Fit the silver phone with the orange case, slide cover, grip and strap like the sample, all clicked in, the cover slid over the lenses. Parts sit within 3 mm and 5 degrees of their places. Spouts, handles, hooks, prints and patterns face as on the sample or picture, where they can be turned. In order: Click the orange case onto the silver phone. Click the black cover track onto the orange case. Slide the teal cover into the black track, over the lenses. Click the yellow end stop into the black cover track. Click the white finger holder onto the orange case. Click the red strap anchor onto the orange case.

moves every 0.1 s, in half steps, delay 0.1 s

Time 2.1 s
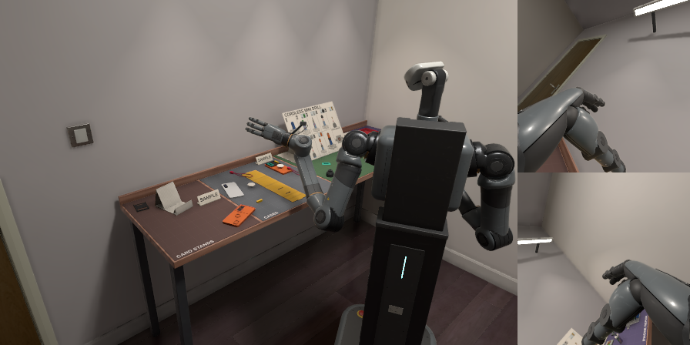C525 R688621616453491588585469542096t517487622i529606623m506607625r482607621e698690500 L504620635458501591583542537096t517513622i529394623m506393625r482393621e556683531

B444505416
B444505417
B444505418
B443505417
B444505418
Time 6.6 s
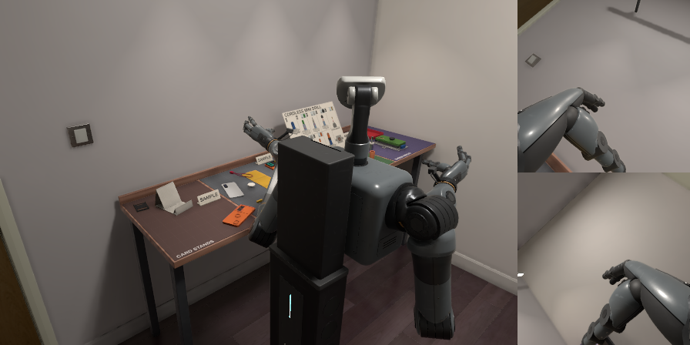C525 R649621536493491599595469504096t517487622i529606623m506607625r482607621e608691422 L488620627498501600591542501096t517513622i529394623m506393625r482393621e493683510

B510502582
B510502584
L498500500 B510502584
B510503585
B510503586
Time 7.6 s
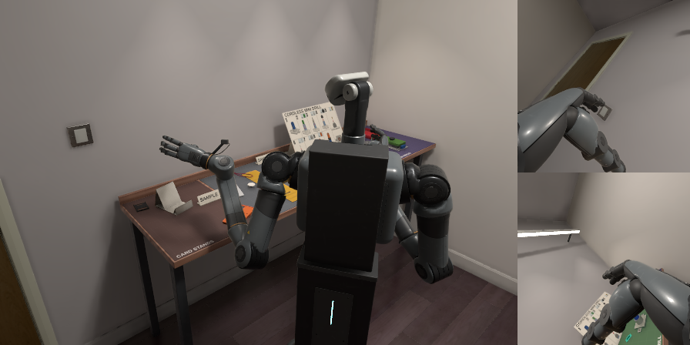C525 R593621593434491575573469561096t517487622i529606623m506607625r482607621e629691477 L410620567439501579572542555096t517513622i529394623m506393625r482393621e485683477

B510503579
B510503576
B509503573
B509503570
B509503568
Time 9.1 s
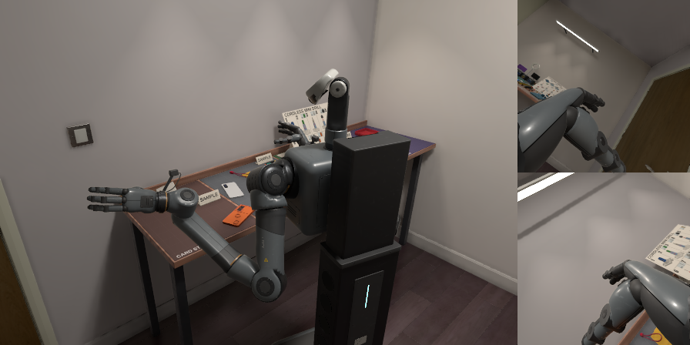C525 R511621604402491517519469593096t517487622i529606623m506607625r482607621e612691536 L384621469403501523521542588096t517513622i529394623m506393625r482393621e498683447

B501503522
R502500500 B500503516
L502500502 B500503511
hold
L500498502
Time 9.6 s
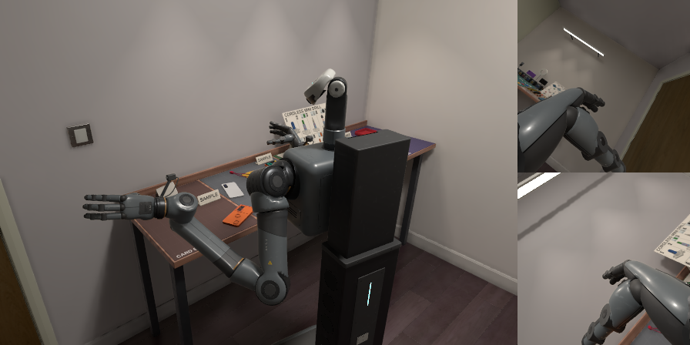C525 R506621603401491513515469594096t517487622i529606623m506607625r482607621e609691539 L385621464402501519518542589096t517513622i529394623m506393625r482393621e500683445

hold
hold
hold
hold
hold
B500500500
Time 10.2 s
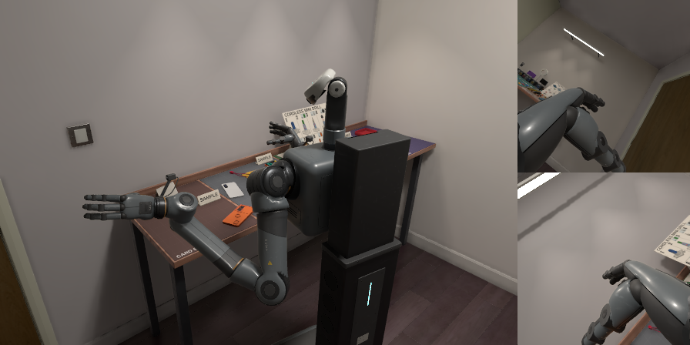C525 R506621603401491513515469594096t517487622i529606623m506607625r482607621e609691539 L384620463402501519517542589096t517513622i529394623m506393625r482393621e500683445

Rr501494501
Rr503467498
Rr505439475
Rr504445454
Rr502469451
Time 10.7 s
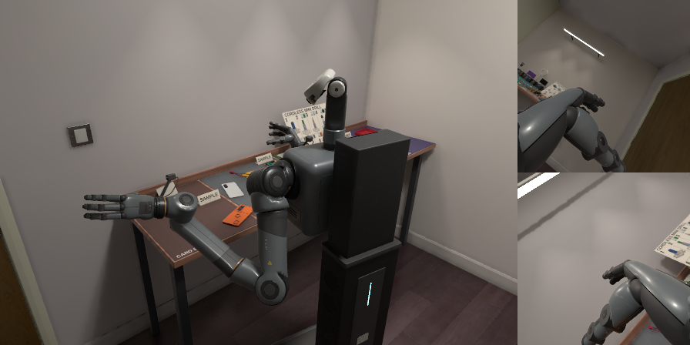C525 R506621603401491513515469594096t517487622i529606623m506607625r486558609e609691539 L384620464402501519517542589096t517513622i529394623m506393625r482393621e500683445

Rr500491472
Rr500498491
Rr500500495
R496506499503500496500t500505501i500496501m500495500
R486518498506500489500
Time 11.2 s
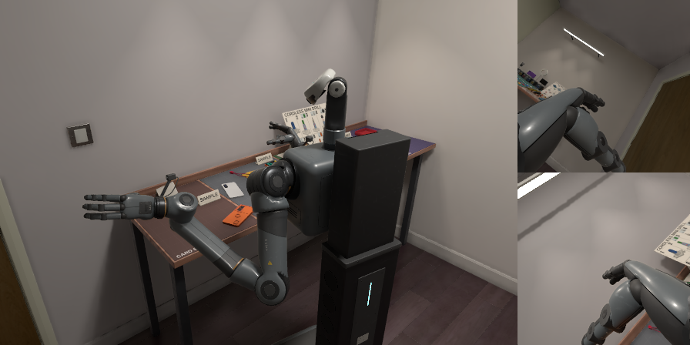C525 R506622603401492513515468594096t517488622i529605624m506606625r487540568e610691540 L384620463402501519517542589096t517513622i529394623m506393625r482393621e500683445

R475534494509500481500i500496501
R465550491514500472500t500505502i500497501r500500499
R460564484520500463500t500501501i500499500m500499500
R457572477523498457500e529482551
R458576469521496453500
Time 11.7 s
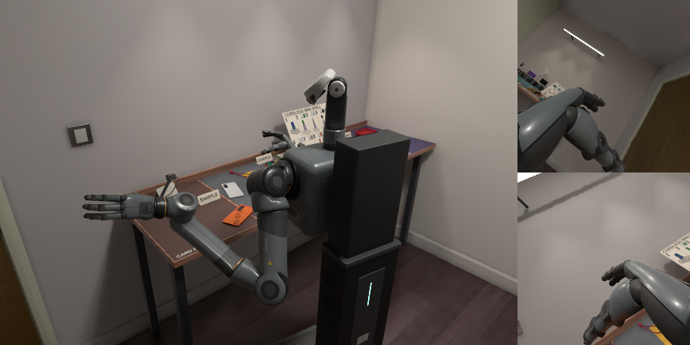C525 R496637599403519513502452587091t517493624i528600625m506602625r487540566e614688547 L384620463402501519517542589096t517513622i529394623m506393625r482393621e500683445

R463574466522494451500i500501500
R467572461521490453500
R470570457521488453500
R474566458519486452500e498470566
R476564458517484452500e488468569
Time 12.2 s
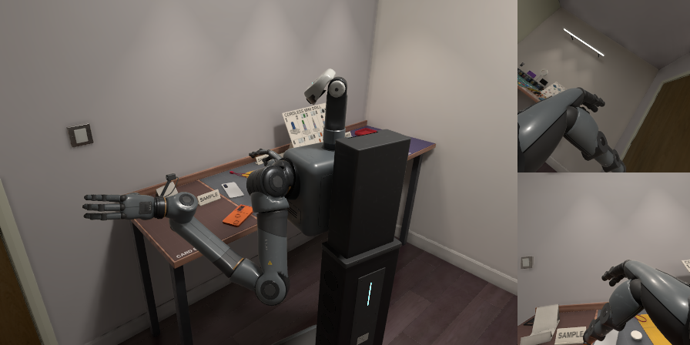C525 R487658588419558513470441575093t517492624i529601625m506602625r487540566e617681563 L384620463402501519517542589096t517513622i529394623m506393625r482393621e500683445

R478562458515484454500e479470562
R480558457515482454500
R480554459513480451500
R481550463511478453500
R483544467508478457500
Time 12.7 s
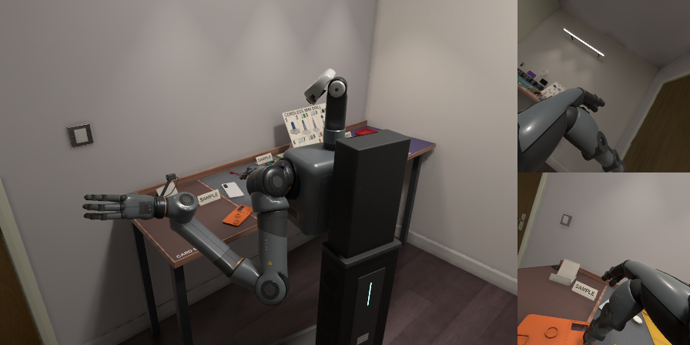C525 R483673577446584512437451560093t517492624i529601625m506602625r487540566e607674578 L385620463402501519517542589096t517513622i529394623m506393625r482393621e500683445

R485536476506480460500e451470543
R489526482503484468500e457474534
R491516491501490480500e471482520
R495508495499494490500
R498502498501498496500
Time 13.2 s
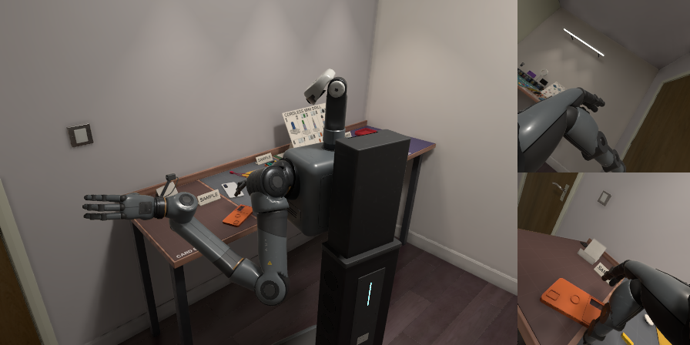C525 R480682572471595509417470547093t517492624i529601625m506602625r487540566e598669586 L384620464402501519517542589096t517513622i529394623m506393625r482393621e500683445

hold
hold
R480518499496500487500
R462540498492498474500
R454550499491498468500
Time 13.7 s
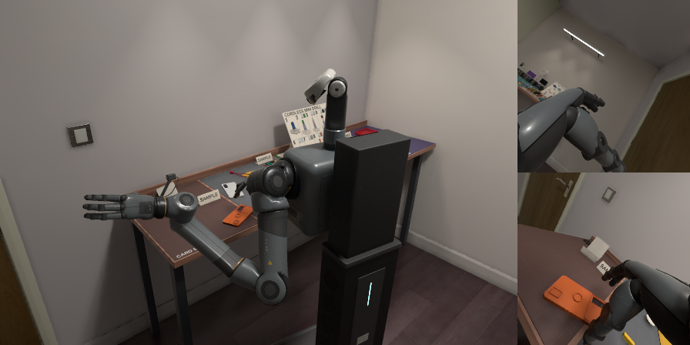C525 R478685571478597508415477547093t517492624i529601625m506602625r487540566e591668586 L385620464402501519517542589096t517513622i529394623m506393625r482393621e500683445

R456550499490500470500
R470542500493500479500
R486532500498500490500t500503500i500497500m500497500
R496522499t500509500i499492500m500492500
R500514500t500512500i499489500m500488500
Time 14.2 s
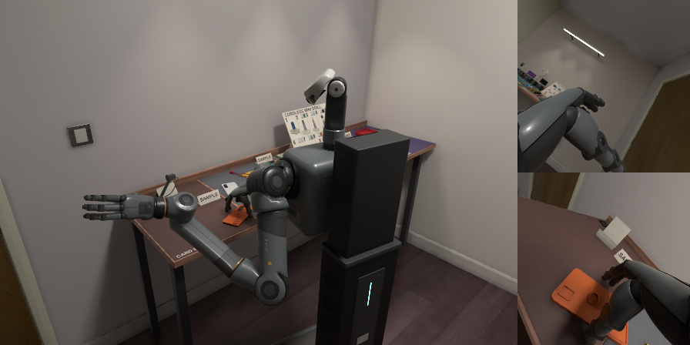C525 R470697570498600502412497547085t517496624i528597625m506598625r487540566e580667585 L384620463402501519517542589096t517513622i529394623m506393625r482393621e500683445

Rt500501500i500501500m500499500
R500504500t500507501i500499500m500498500r500500499
R500504500500500500500t500512501i500496500m500496500r500500497
R500504500t501514501i499492500m500493500
Rr500500497
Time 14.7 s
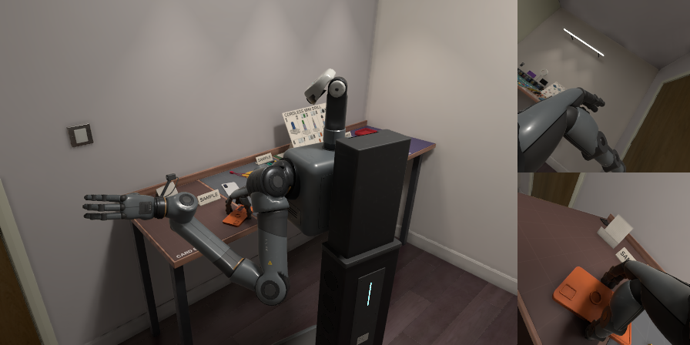C525 R470697570498600501412498547074t516500624i528590625m506591625r487541564e579667585 L385620463402501519517542589096t517513622i529394623m506393625r482393621e500683445

Rt501513500r500500497
hold
Rr500500497
Rt501513500i500496500m500495499
Rr500501497
Rt501514501i500495500
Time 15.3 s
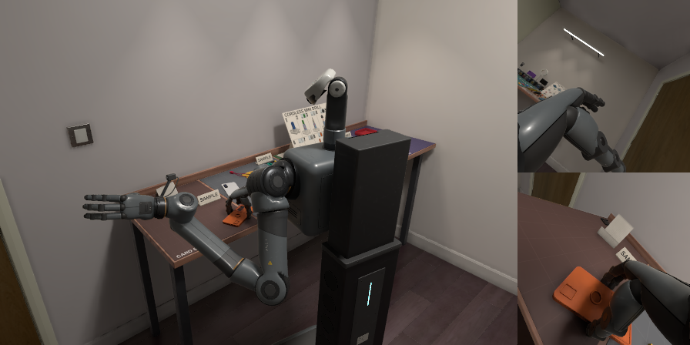C525 R470697570498600501412498547073t516501623i527590625m506590624r487541559e579667585 L385620463402501519517542589096t517513622i529394623m506393625r482393621e500683445

R500498502
R500488502r500501498
R500476502
R500468502500498502500
R498462514502492510500e512486516
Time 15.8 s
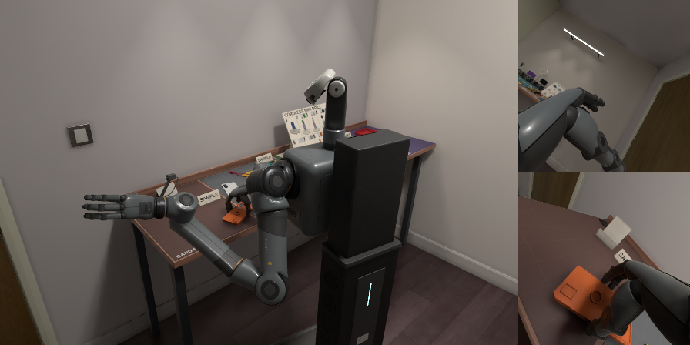C525 R470692571497600501411496545072t516502624i528591625m506591624r486542556e579666586 L384620463402501519517542589096t517513622i529394623m506393625r482393621e500683445

R494458529503486519500
R493454549507478521500
R490448565509470524500
R487452577513466520500
R486460583516464517500
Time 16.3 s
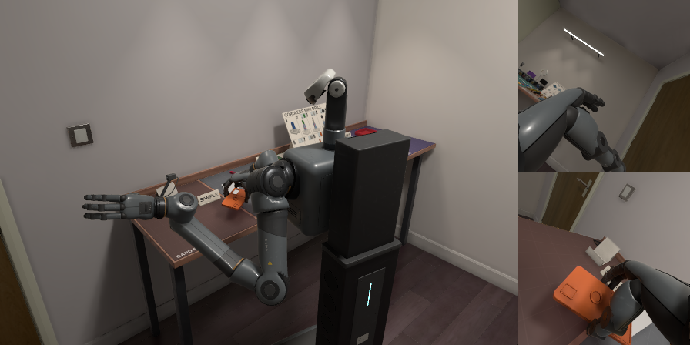C525 R467680585478597506406477524072t516502624i528591625m506591624r486542556e588659593 L385620464402501519517542589096t517513622i529394623m506393625r482393621e500683445

R485468587519462511500
R484474591519462507500
R486482593520464503500
R486492595520466499500
R486502591521470495500
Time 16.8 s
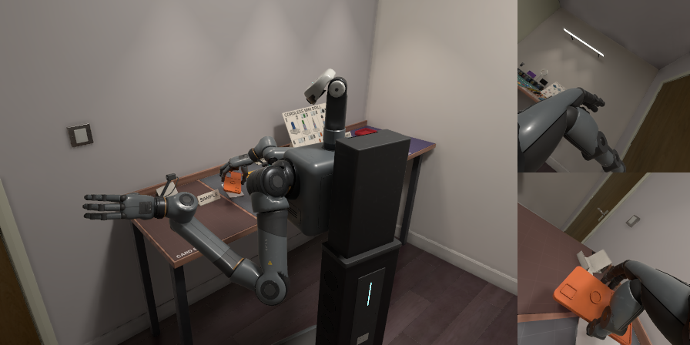C525 R462674610469594514405471485072t516502624i528591625m506591624r486542556e590642602 L385620464402501519518542589096t517513622i529394623m506393625r482393621e500683445

R488510583517472492500
R488518569513478492500
R490524555511482492500
R494524538507488493500
R499518522505494495500
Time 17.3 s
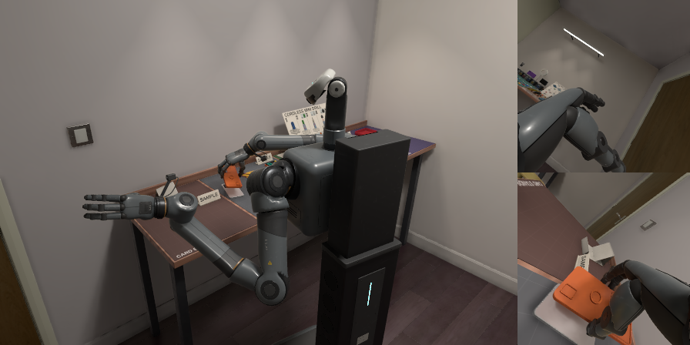C525 R458679628472594519409480464072t516502624i528591625m506591624r486542556e580634603 L384620464402501519518542589096t517513622i529394623m506393625r482393621e500683445

R499508508t500512500m500494500r500501500
hold
hold
R502514502493500491500
R501530504487500482500
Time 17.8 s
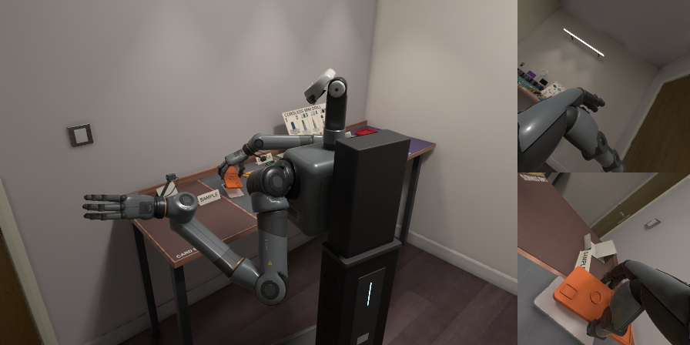C525 R459681628475595518408483464072t516502623i528591625m506591624r486543556e577634603 L385620463402501519517542589096t517513622i529394623m506393625r482393621e500683445

R498536502483500479500
R498534500483500479500
R500534502483500479500
R502536502483502481500
R500532500488500486500
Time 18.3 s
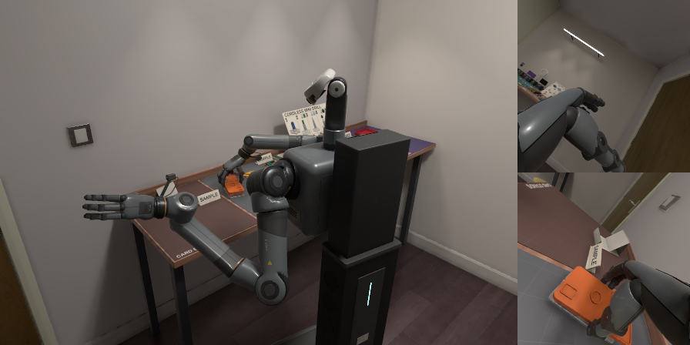C525 R459692628494600502406495465072t516502623i528591625m506591624r486543556e562634597 L384620463402501519517542589096t517513622i529394623m506393625r482393621e500683445

R500526500495500491500
R502516500
R502508500500500500500t501509500i500496500m500495500
R502508500t500503500i500498500m500498500
Rt500499500i500501500m500501500
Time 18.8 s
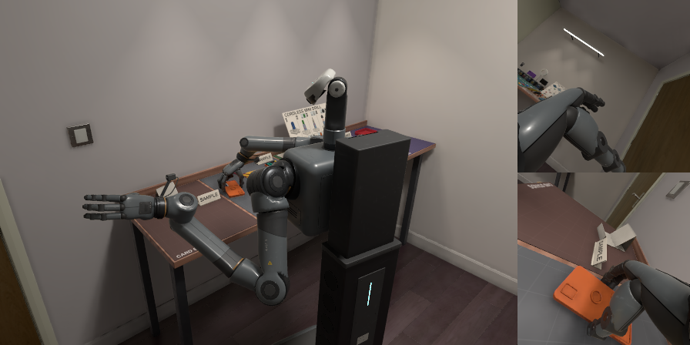C525 R459696628497600499406497465073t516501623i528591624m506591624r486543556e558635595 L384620463402501519517542589096t517513622i529394623m506393625r482393621e500683445

Rt500499500i500501500m500501500
R500494500t500498500i500502500m500502500
R500488500t500498500i500503500m500503500
R500486500t500501500i500499500m500499500
R496486497m500499500r500498504
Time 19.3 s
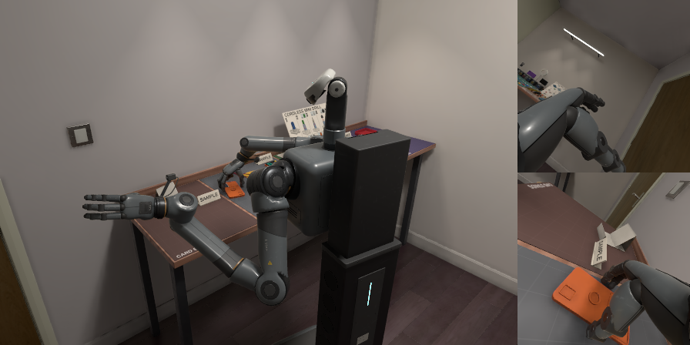C525 R459694628497600499406497465077t516500623i528593625m506593624r486543556e558634595 L384620464402501519517542589096t517513622i529394623m506393625r482393621e500683445

R494488497t501505500i500497500m500497500r500497511
R496490497m500499500r500498510
R500492498t501508501i500496500m500496500r500499505
R500492500t501505500i499495500m500495500r500500502
R500494500t500506500i499494500m500495500
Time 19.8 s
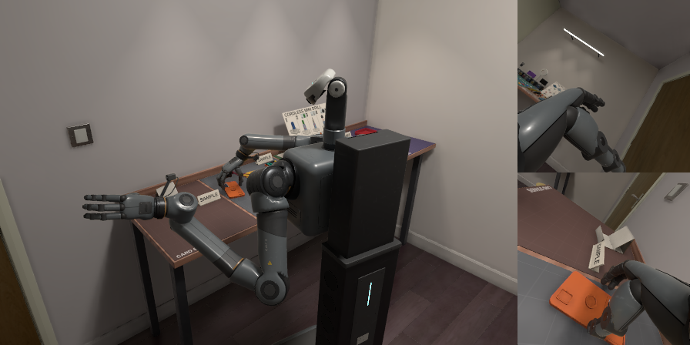C525 R459692627498600499406497465065t517507624i527588625m506589624r487540566e558633596 L384620464402501519517542589096t517513622i529394623m506393625r482393621e500683445

R500498500t500504500i499494500m500495500
R500504500t500505500i499494500m500495500
R502506500t500504500i499495500m500495500
R500504500t500504500i500496500m500495500
R500504500t500501500i500499500m500499500
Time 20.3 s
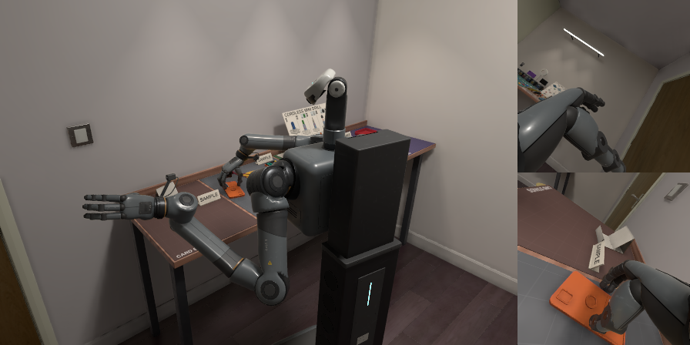C525 R459693627497600499406497465050t517513623i527579625m506581624r487540567e558633595 L384620464402501519517542589096t517513622i529394623m506393625r482393621e500683445

R500506500t500505500i500497500m500498500r500500498
R502508500t500501500i500499500m500499500r500500499
R502510500t500504500i500497500m500497500
R502512500t500499500i500501500m500499500r500500501
R502516500
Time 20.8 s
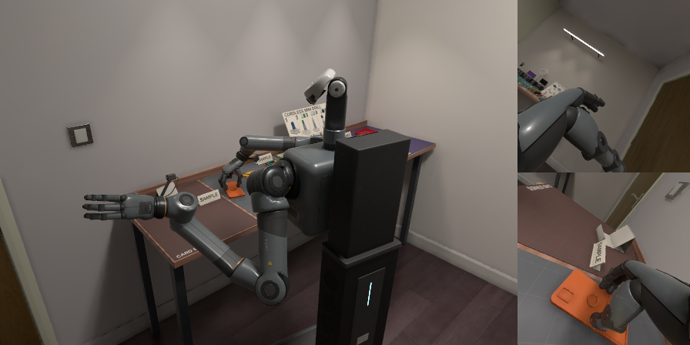C525 R459694627497600500406497465046t517516623i526578625m506579624r487540566e558634595 L385620463402501519517542589096t517513622i529394623m506393625r482393621e500683445

R502520500
R504524501
Rt500498500
R504524501t500498501
Ri500502501
hold
Rt500497501
R502528500498498500500i500503500
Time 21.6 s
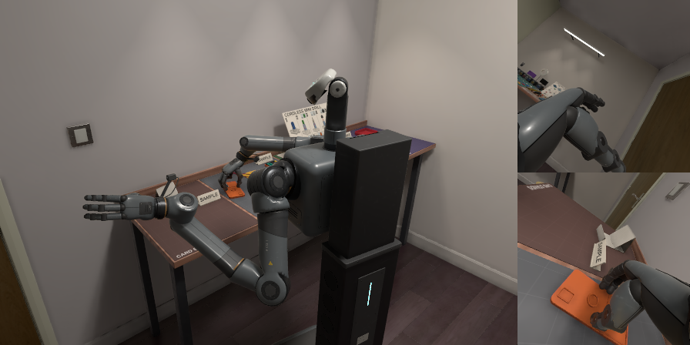C525 R459694627497600500406497465046t517516624i526577625m506579624r487540567e558634595 L385620463402501519517542589096t517513622i529394623m506393625r482393621e500683445

R502534500
R504538501t500497500
R504540501t500497500i500504500
hold
R506540503
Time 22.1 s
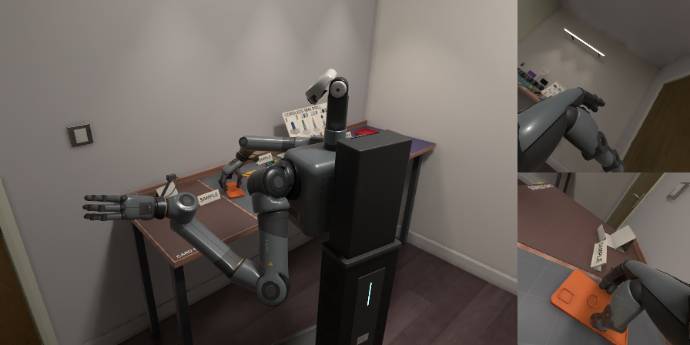C525 R459694627498600500407498464048t516515623i526579624m506579624r487540567e556634594 L385620462402501519517542589096t517513622i529394623m506393625r482393621e500683445

Rt501497501
hold
Rt501495501i500505501m500502500
R504522503t502493501i501507501m500504501
R502502502t502492501e517498509
R500482500t502490500i501507500m500502500e518488513
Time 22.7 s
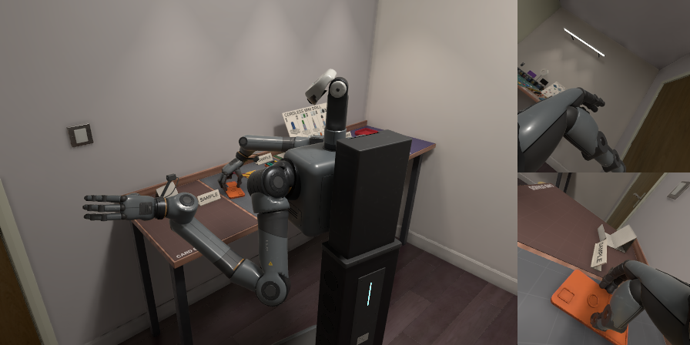C525 R459694627498600499407498464053t517513624i527584625m506582625r487540567e557634595 L384621463402501519517542589096t517513622i529394623m506393625r482393621e500683445

R502466500499502504500t501492500i500499500
R505460495501502506500t499500499i500497499
R511466492505504509500t499504500
R523472483508506513500i500498500
R537474471511508520500
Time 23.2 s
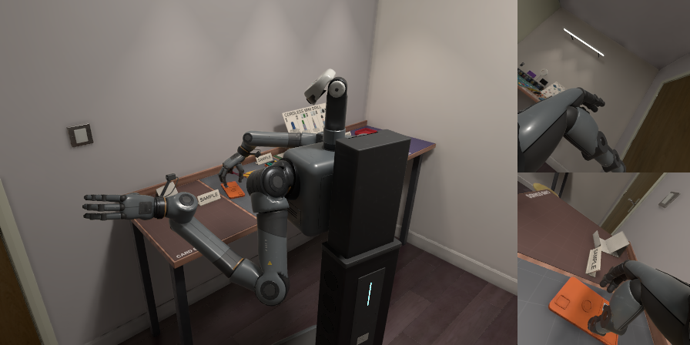C525 R461685625492600503406493467056t517510624i527583624m506583625r487540567e570632601 L384620463402501519518542589096t517513622i529394623m506393625r482393621e500683445

R555478458513512524500
R569486444514514526500
R570490438512514526500e630514499
R561494440511512524500
R548494452507508519500
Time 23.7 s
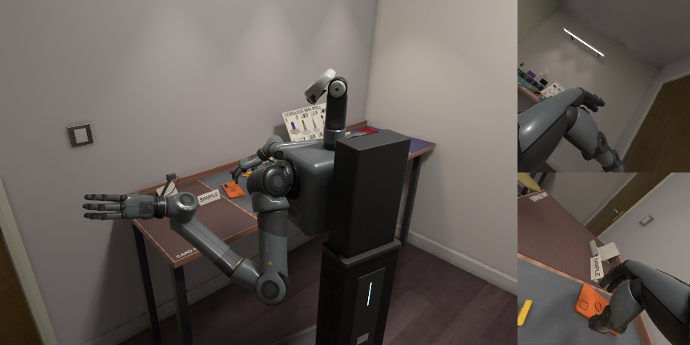C525 R479680612469593519406473479055t517511624i527582625m506583625r487540567e604637603 L385620464402501519518542589096t517513622i529394623m506393625r482393621e500683445

R531496470506506513500
R514496486503504507500
R505500495
hold
hold
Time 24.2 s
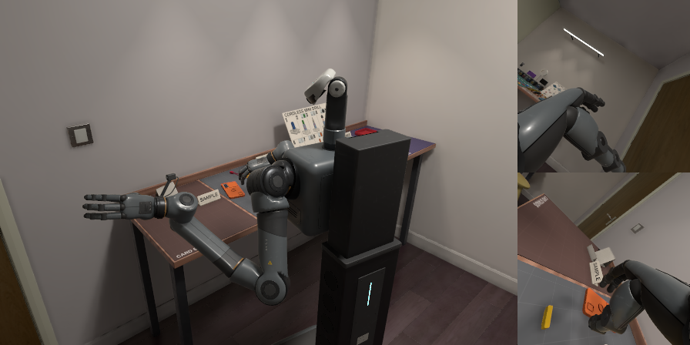C525 R482680609465591521407469480055t517511624i527582625m506583625r487540567e611641600 L384620464402501519517542589096t517513622i529394623m506393625r482393621e500683445

hold
R500496500 L500496500
R500486500e502484500 L500486500e500488500
R500472500e502470500 L500472500e502472500
R500460500e500460500 L500460500e500460500
R500450498e502454502 L500450500e494458499
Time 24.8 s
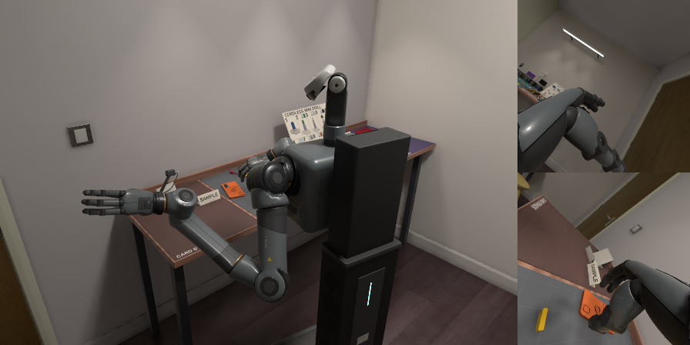C525 R482674610466591521407469480055t517511624i527582625m506583625r487540567e611635600 L384614464402501519517542589096t517513622i529394623m506393625r482393621e499678445

R500448500e502452502 L500448500e492458499
R500454500e502456500 L500456500e498458500
R500462500e500460500 L500462500e504460501
R500460500e500460500 L502460500e502460500
R500460500e500460500 L502460500e500460500
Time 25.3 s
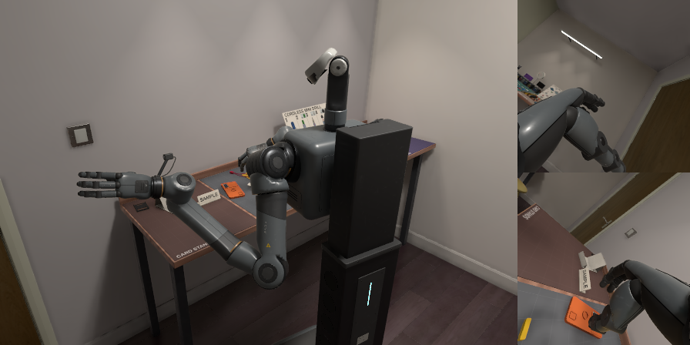C525 R482661609466591521407469480055t517511624i527582625m506583625r487540567e611623601 L384602464402501519518542589096t517513622i529394623m506393625r482393621e498666445

R500460500e502460500 L500460500e500460500
R500460500e502460500 L500460500e500458500
R500460500e502460500 L500460498e502460500
R500466500e500464498 L500464498e504462501
R500474500e501468496 L500474500e510460501
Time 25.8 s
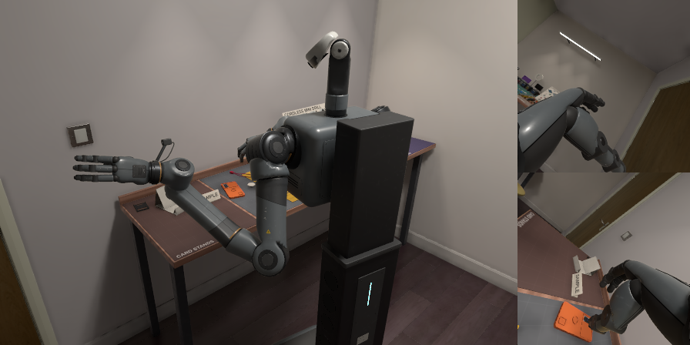C525 R482650610466591521407469480055t517511624i527582625m506583625r487540567e611612601 L385590463402501519517542589096t517513622i529394623m506393625r482393621e499655445

Re500484498 Le510478501
R500498500 L500498500
hold
hold
hold
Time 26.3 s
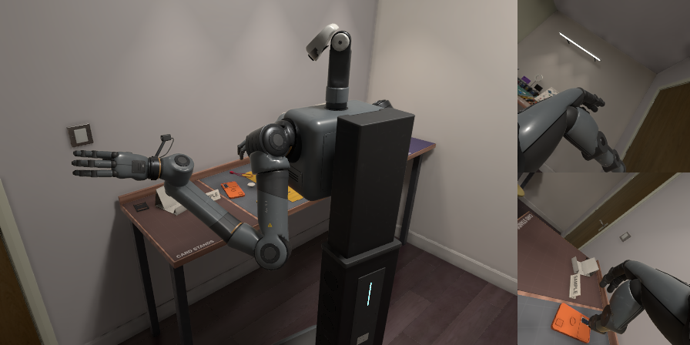C525 R482649610466591521407470480055t517511624i527582625m506583625r487540567e611610600 L384590463402501519517542589096t517513622i529394623m506393625r482393621e500652445

hold
B506500500
B517500500
B530500500
B542500500
B552500500
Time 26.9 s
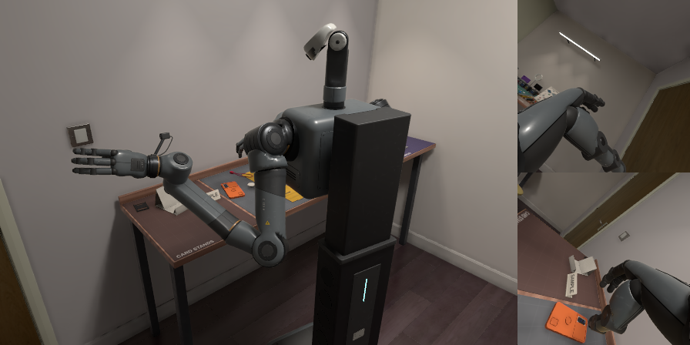C525 R477648619465591522407469480055t517511624i527582625m506583625r487540567e606610611 L380590473402501519517542589096t517513622i529394623m506393625r482393621e495652455

B558500500
B561500500
B562500501
B560500501
B556500501
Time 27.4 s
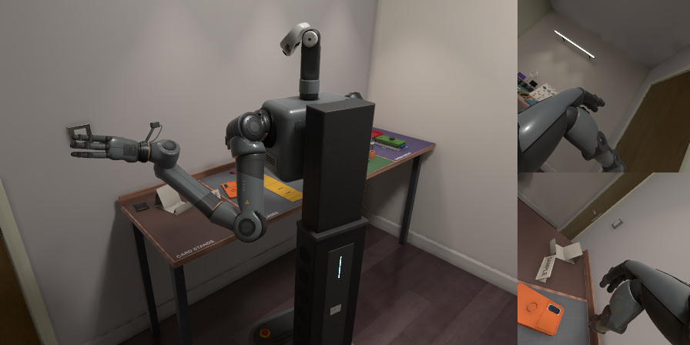C525 R462649650465591521407469480055t517511624i527582625m506583625r487540567e591610641 L365590503402501518517542589096t517513622i529394623m506393625r482393621e480652485

B548500500
B538500500
B526500500
B514500500
hold
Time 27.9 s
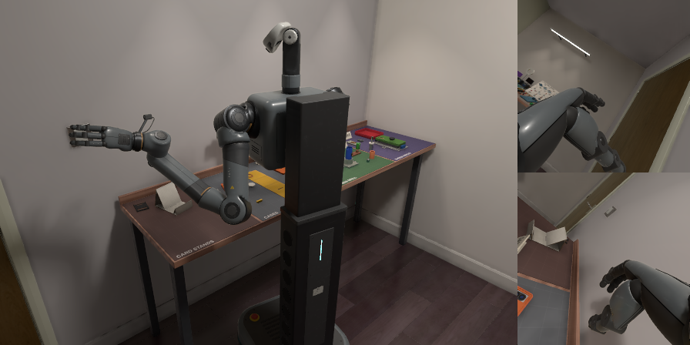C525 R453649667466592521407470480055t517511624i527582625m506583625r487540567e583610657 L356590521402501518517542589096t517513622i529394623m506393625r482393621e472652501

hold
hold
hold
hold
hold
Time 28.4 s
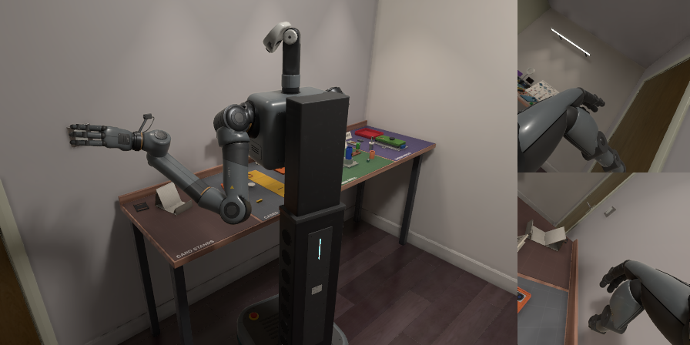C525 R454649666465591521407469480055t517511624i527582625m506583625r487540567e583610657 L357590520402501518517542589096t517513622i529394623m506393625r482393621e472652501

Lm500508500r500502501
Lm500530495r502525501
Lm500553475r505554485
Li500501500m500552454r505560459
Lm500531457r502540447
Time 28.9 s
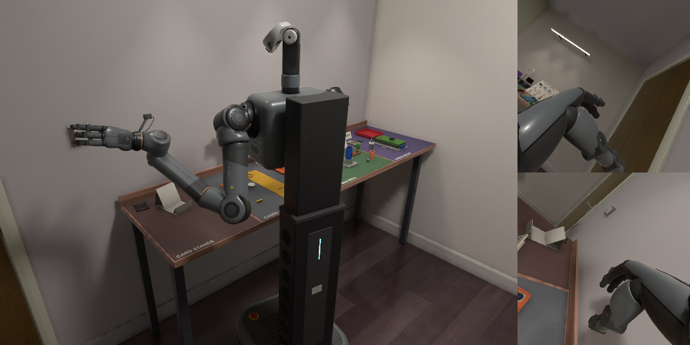C525 R454649666465591521407469480055t517511624i527582625m506583625r487540567e583610657 L357590520402501518517542589076t517513622i529394624m506446601r486446606e472652501

hold
hold
Lm500501498r500500495
L500502502498500500500t500497501i499508501
L498516514490500499500t500492502i499514502e505488479
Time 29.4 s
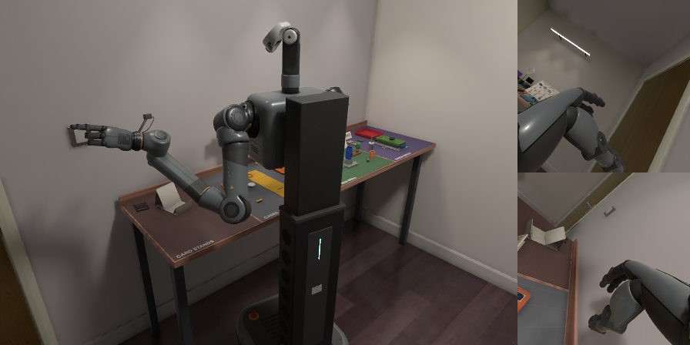C525 R454649666465591521407469480055t517511624i527582625m506583625r487540567e583610657 L357590520402501518517542589071t517513622i529395624m506456575r487460568e472652501

L494532523481502495500t500488502i499516498e509472455
L493550533471504494500t500489501i499513493e507460440
L492564541460504494500t500490497i499509490e508462447
L489574549453506493500t500490492i500504493e509474469
L486576555449510490500t500490490e507486483
